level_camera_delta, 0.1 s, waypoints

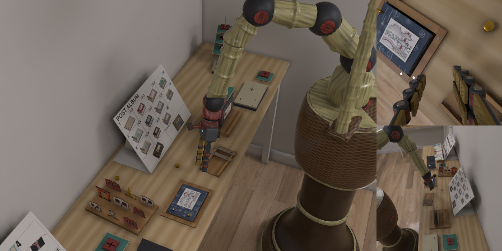R 43 1372 1266, -15 93 -34, -21 31 93, 45. Base. Camera 1447, -1 67 74, 100 1 0

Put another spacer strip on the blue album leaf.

R510500517513478502531 B500500501
